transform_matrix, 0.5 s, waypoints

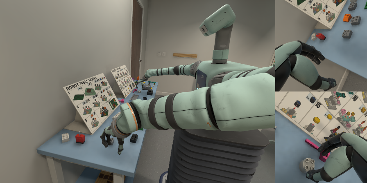R 541 -587 55, 0 0 -100, 98 -21 0, 46, tips 12 10 104, 17 68 105, 3 69 105. L 441 372 135, 1 0 -100, -91 41 -1, 46, tips 13 -9 104, 18 -68 105, 3 -68 105. Base. Camera 291 714 483, 19 -92 -33, -97 -22 5
right matrix: 0.210 0.978 0.000 0.541 0.978 -0.210 0.003 -0.587 0.003 -0.001 -1.000 0.055; gripper: 0.046; thumb: 0.012 0.010 0.104; index: 0.017 0.068 0.105; middle: 0.003 0.069 0.105
left matrix: -0.415 -0.910 0.006 0.441 -0.910 0.415 -0.005 0.372 0.002 -0.007 -1.000 0.135; gripper: 0.046; thumb: 0.013 -0.009 0.104; index: 0.018 -0.068 0.105; middle: 0.003 -0.068 0.105
base: 0.000 0.000 0.000

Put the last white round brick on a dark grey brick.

right matrix: 0.232 0.973 0.006 0.542 0.973 -0.232 -0.001 -0.589 0.000 0.006 -1.000 0.019; gripper: 0.047; thumb: 0.012 0.009 0.104; middle: 0.004 0.069 0.105
left matrix: -0.415 -0.910 0.005 0.441 -0.910 0.415 -0.005 0.372 0.002 -0.007 -1.000 0.135; gripper: 0.047
